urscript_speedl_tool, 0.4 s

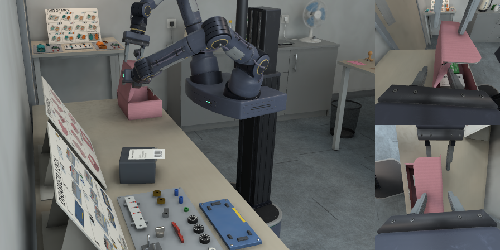R -239 423 1910, -17 95 -27, -90 -26 -36, 53. L -238 498 1821, -36 47 81, 93 14 34, 50. Base. Camera 659, 0 35 93, 100 -1 0

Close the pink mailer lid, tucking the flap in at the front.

speedl(in_tool([0.000, 0.000, 0.000, 0.00, 0.00, 0.00]), a=5) # right
rq_move(132) # right
speedl(in_tool([-0.003, 0.024, 0.003, 0.07, 0.00, 0.03]), a=5) # left
rq_move(140) # left
set_base([0.000, 0.000, 0.000])
